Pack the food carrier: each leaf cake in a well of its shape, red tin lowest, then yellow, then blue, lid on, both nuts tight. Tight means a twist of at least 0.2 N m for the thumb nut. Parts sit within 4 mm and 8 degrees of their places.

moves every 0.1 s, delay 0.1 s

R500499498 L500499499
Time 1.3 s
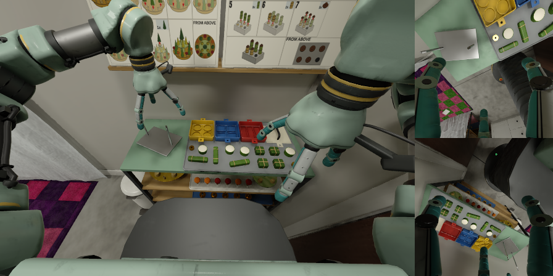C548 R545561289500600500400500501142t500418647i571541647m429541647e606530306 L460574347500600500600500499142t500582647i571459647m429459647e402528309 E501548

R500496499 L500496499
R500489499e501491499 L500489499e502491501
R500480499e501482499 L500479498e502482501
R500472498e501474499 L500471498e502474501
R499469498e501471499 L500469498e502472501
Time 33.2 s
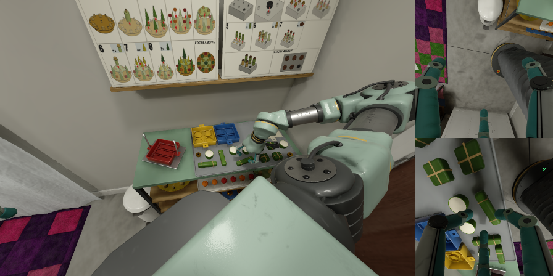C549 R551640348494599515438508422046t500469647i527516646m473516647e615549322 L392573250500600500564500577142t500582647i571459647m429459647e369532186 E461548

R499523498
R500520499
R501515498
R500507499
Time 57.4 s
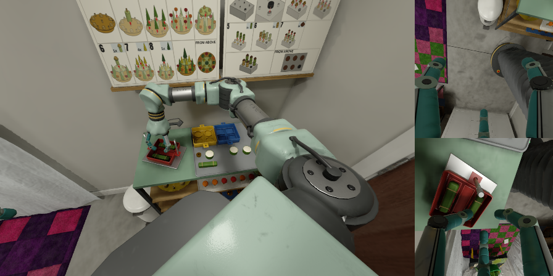C549 R452622348493598481480480404046t500469647i526515646m473515647e526561356 L393574250500600500564500577142t500582647i571459647m429459647e370532186 E461548

R551478489506490499500
R556505488507489499500
R555526489507489499500
R553540489506490498500
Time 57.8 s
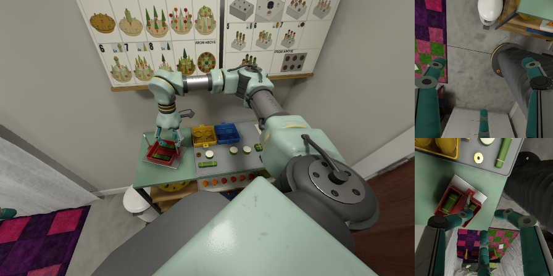C549 R467613345495599488490487401046t500469647i526515646m473515647e541554358 L393574250500600500564500577142t500582647i571459647m429459647e370532186 E461548

R550544490506490498500
R548543490505491498500
R545540490505491499500
R539533491505493499500
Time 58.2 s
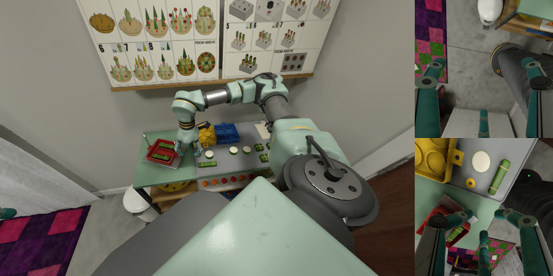C549 R485627342498600495502495400046t500469647i526515646m473515647e555560357 L393573250500600500564500577142t500582647i571459647m429459647e370532186 E461548

R532527492504494499500
R522518495503496499500
R514512496501497499500
R507506498
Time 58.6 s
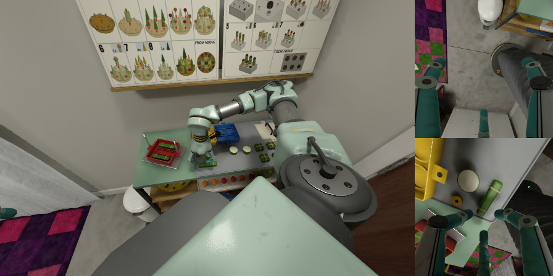C549 R497638340499600499510500400046t500469647i526515646m473515647e564564355 L393573250500600500564500577142t500582647i571459647m429459647e370532186 E461548

R504502498500499500500
hold
hold
hold
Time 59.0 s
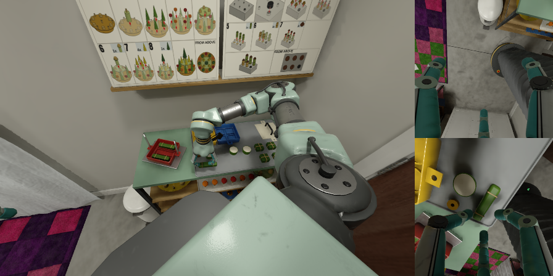C549 R499640339500600500511500401046t500469647i526515646m473515647e566565354 L393574250500600500564500577142t500582647i571459647m429459647e370532186 E461548

hold
R500499500
hold
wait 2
R500505499
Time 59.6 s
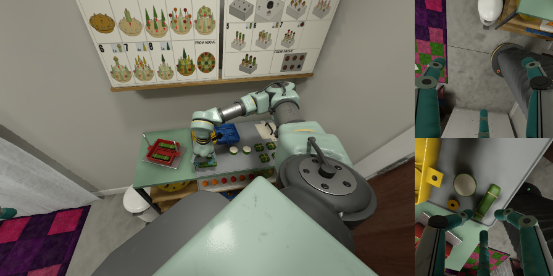C549 R498640339500600500511500401046t500469647i526515646m473515647e566565354 L393574250500600500564500577142t500582647i571459647m429459647e370532186 E461548

R500512499
R499520499501500499500e492508501
R500523499
R500520499
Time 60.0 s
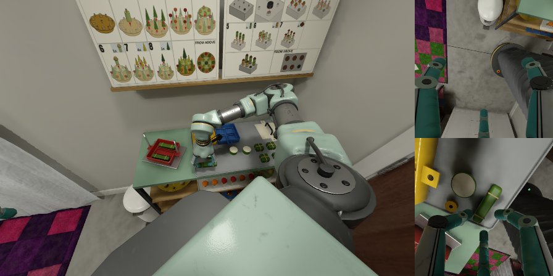C549 R498643339500600500511500401046t500469647i526515646m473515647e565567354 L393574250500600500564500577142t500582647i571459647m429459647e370532186 E461548

R501515499
hold
hold
hold
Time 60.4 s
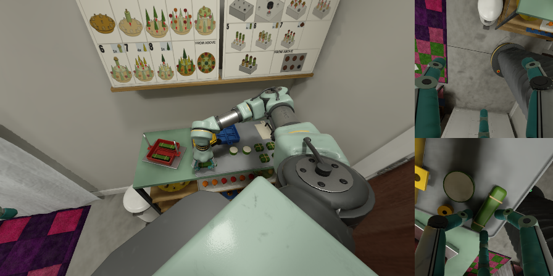C549 R498650339501600501511500401046t500469647i526515646m473515647e563570354 L393574250500600500564500577142t500582647i571459647m429459647e370532186 E461548

Rt500505499i497498500m505497499
Rt500506499i496498500m506497499
Rt500506500
Rt500504500i496498500m504498500
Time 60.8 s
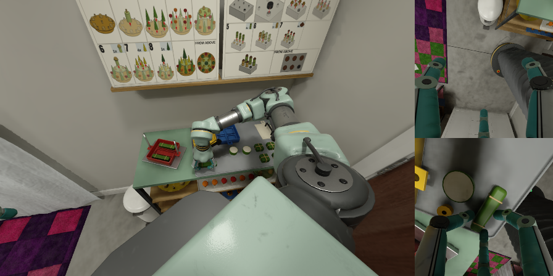C549 R498650339501600501511501401038t500473646i524514646m477513647e563570354 L393574250500600500564500577142t500582647i571459647m429459647e370532186 E461548

Rt500504500i496498500m504498500
Rt500499500i496498500
Rt500502499i499499499m502498499
Rt500506498i496496498m505496497
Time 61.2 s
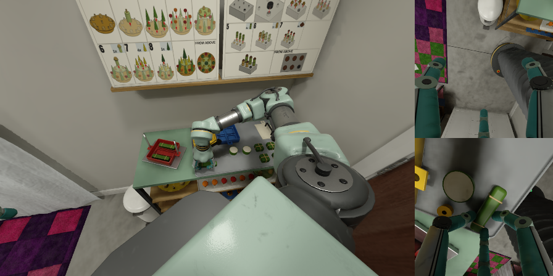C549 R498650339501600501511501401033t500474647i521513647m480512647e563570354 L393574250500600500564500577142t500582647i571459647m429459647e370532186 E461548

hold
Rt500507498i496496498m504496498
hold
hold
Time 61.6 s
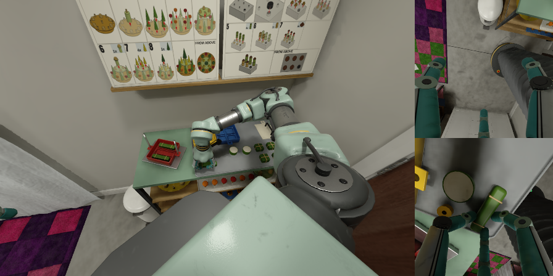C549 R498650339501600501511501401029t500476646i519512646m482512645e563570354 L393574250500600500564500577142t500582647i571459647m429459647e370532186 E461548

Rm503495499
Ri496497498m504496498
R500499500
hold
hold
R500499499
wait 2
R499490500500501501500
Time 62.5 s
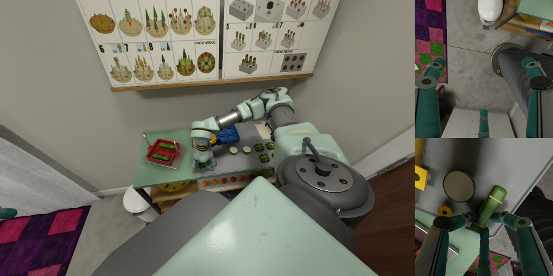C549 R498650339501600501511501401028t500476646i518512645m483512645e563570354 L393574250500600500564500577142t500582647i571459647m429459647e370532186 E461548

R496479501i498496499
R486464505500503501500
R476453508499504501500
R468445510499506501500
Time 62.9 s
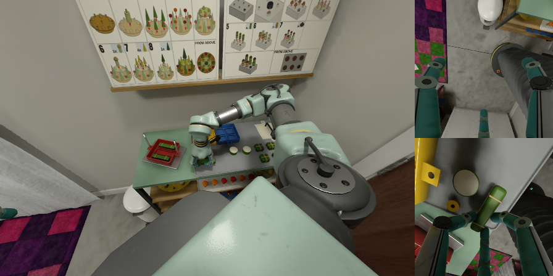C549 R496644340500600501510501400028t500476646i518512645m483512645e563567354 L393574250500600500564500577142t500582647i571459647m429459647e370532186 E461548

R465442511499506502500
R464442512499506502500i497497499
R463444512498507502500
R458450514498508502500
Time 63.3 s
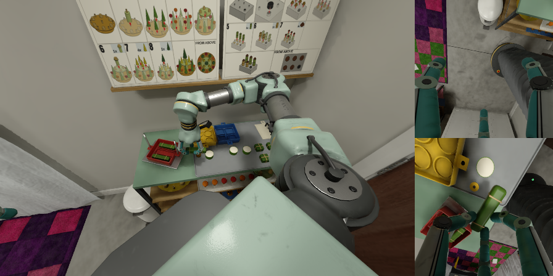C549 R483623345497600499502499400028t500476646i518512645m483512645e555559357 L393574250500600500564500577142t500582647i571459647m429459647e370532186 E461548

R452459516498509502500
R445471519498510503500
R441481521498511503500
R438487521498511503500
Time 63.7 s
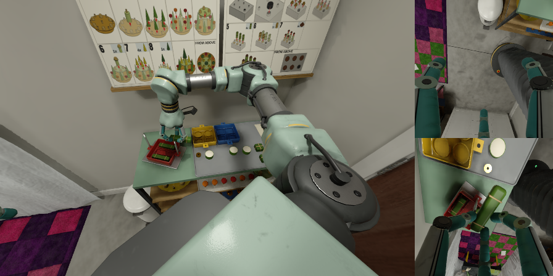C549 R465610351495600497491496401028t500476646i518512645m483512645e541552358 L393574250500600500564500577142t500582647i571459647m429459647e370532186 E461548

R439493521498511503500
R447510518498510503500
R458530515498508503500
R475548509499505502500
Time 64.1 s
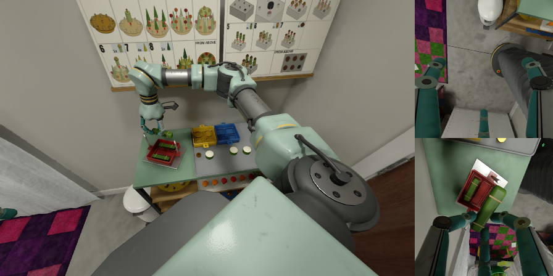C549 R445610358491599494478492403028t500476646i518512645m483512645e523551356 L393574250500600500564500577142t500582647i571459647m429459647e370532186 E461548

R488555505
R498552501
R501543500
R502529499
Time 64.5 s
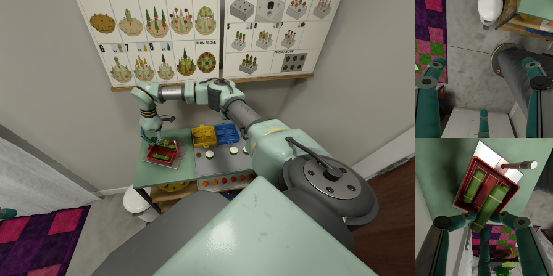C549 R440628359490599494475491404028t500476646i518512645m483512645e516562353 L393574250500600500564500577142t500582647i571459647m429459647e370532186 E461548

R502519499
hold
hold
R502500500
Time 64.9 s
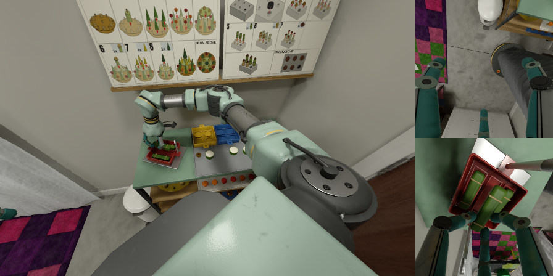C549 R440635359490599494475491404028t500476646i518512645m483512645e516568352 L393574250500600500564500577142t500582647i571459647m429459647e370532186 E461548

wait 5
R502498500
hold
hold
hold
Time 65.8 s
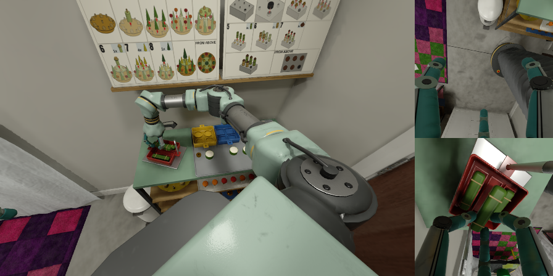C549 R440635360490599494475492403028t500476646i518512645m483512645e516568352 L393574250500600500564500577142t500582647i571459647m429459647e370532186 E461548

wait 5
R501506498502500498500
R500514497504501497500
R500521497504501497500
R501522498i497496498m502496499
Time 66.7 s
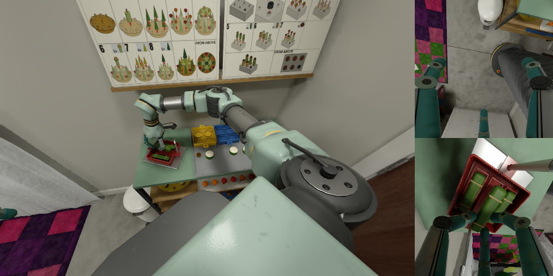C549 R440638359492600497475495403028t500476646i518512645m483512645e515568352 L393574250500600500564500577142t500582647i571459647m429459647e370532186 E461548

R501518499
R502512499
R503505500i498497499m503496498
R505502500
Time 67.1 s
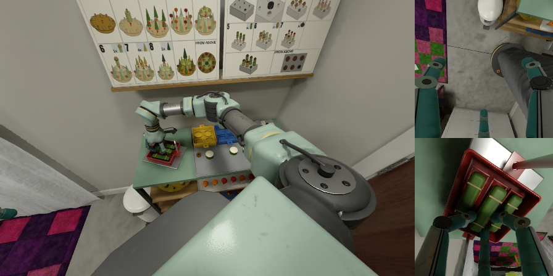C549 R440644359493600498474496403028t500476647i517512645m483512645e513572351 L393574250500600500564500577142t500582647i571459647m429459647e370532186 E461548

R503503499501500497500
R501504499502500494500t500504499i498498499m502497499
R499503498502500494500t500501500i499499500m501499500
Rt500499500i501500500m499500500
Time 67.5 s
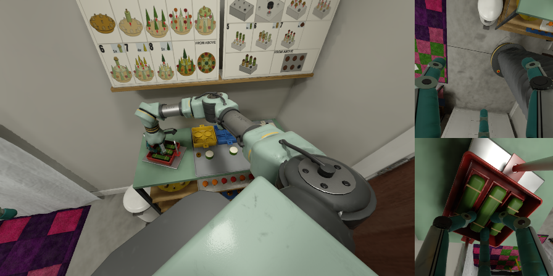C549 R440646359497600499474499403028t500476647i517512645m483512645e512572350 L393574250500600500564500577142t500582647i571459647m429459647e370532186 E461548

Rt500498500i502501500m498501500
Rt500497500i503502500m496502500
Rt500496500i504502500m496502500
hold
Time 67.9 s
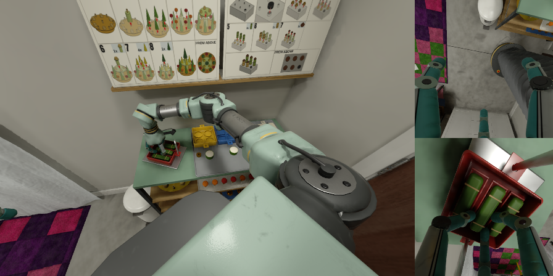C549 R440646359499600500474500403033t500474647i519513645m481513645e510572349 L393574250500600500564500577142t500582647i571459647m429459647e370532186 E461548

Rt500496500
Rt500494500i503502500m497502500
Rt500492500i506503501m495502501
R502497500t500491500i508503501m494502501
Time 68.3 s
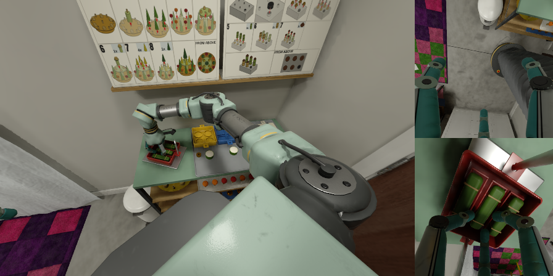C549 R440646359499600500474500403038t500472646i522514645m478515645e510572349 L393574250500600500564500577142t500582647i571459647m429459647e370532186 E461548

R502491500t500491501i508503502m494502501
R502484501i507503502m494502501
R502477501t500495501i505503501m498501500
R501475500t500501500i500501500
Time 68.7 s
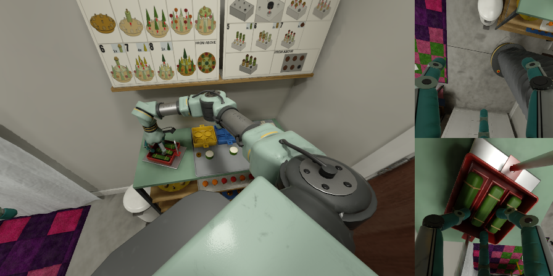C549 R440643359499600500474500403054t500463646i530517647m471517646e510571350 L393574250500600500564500577142t500582647i571459647m429459647e370532186 E461548

R502481499t500504500i498499499
hold
Rt500503500i498499500
hold
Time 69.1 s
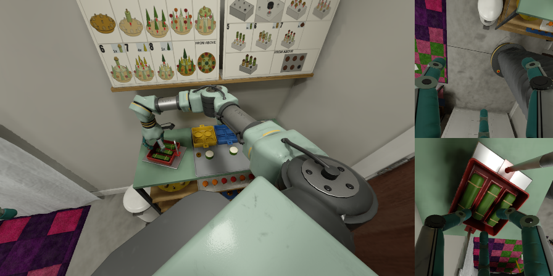C549 R440637359499600500474500403051t500466646i529517646m472517646e511567351 L393574250500600500564500577142t500582647i571459647m429459647e370532186 E461548

hold
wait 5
R503489500501499500500t500496500i504502500m496502500
R506477501501498500500t500488500i511506500m489506500
R511459504502496500500t500480500i518510500m482510500
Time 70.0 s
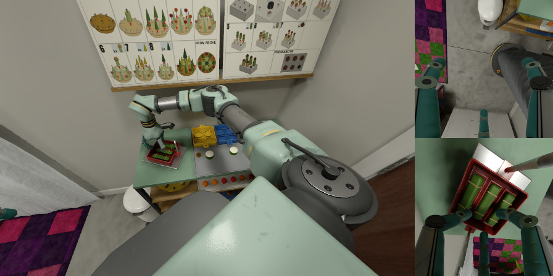C549 R441636359499600500474500403054t500465646i530517647m470518646e511566351 L393574250500600500564500577142t500582647i571459647m429459647e370532186 E461548

R516446505502495500500t500480500i517510500m483510500
R524441508504492500500t500487500m488507500
R533447511506489500500
R544470515508486500500
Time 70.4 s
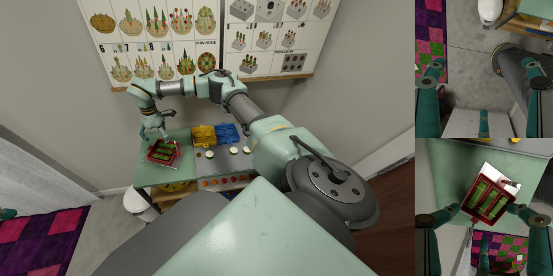C549 R446618361498600504482504402094t500444646i547527647m452528646e516555354 L393574250500600500564500577142t500582647i571459647m429459647e370532186 E461548

R553494519509483500500
R558515521509481499500
R559524522510480498500
R559529521510480497500
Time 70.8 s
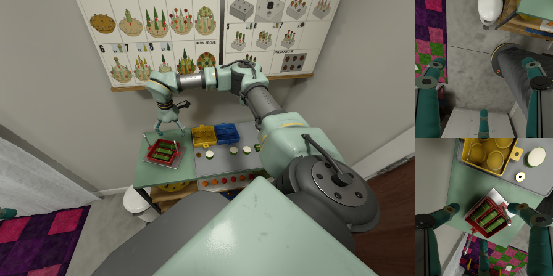C549 R464616369497599515502515401097t500443646i548528647m451528646e533550358 L393574250500600500564500577142t500582647i571459647m429459647e370532186 E461548

R558529520511481497500
R556528519510482497500
R553526518510483497500
R545522515509485497500
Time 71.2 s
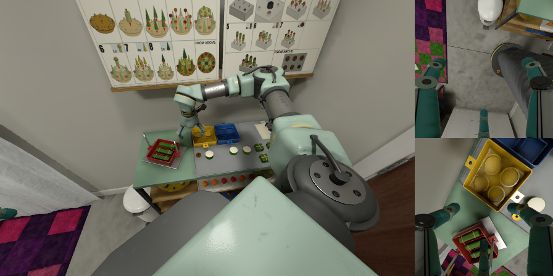C549 R483627376495596526525526407097t500443646i549528647m451528646e553554357 L393574250500600500564500577142t500582647i571459647m429459647e370532186 E461548

R536518512507488497500
R526512508505492497500
R517507506503495498500e512501497
R509503502502497499500e504499499
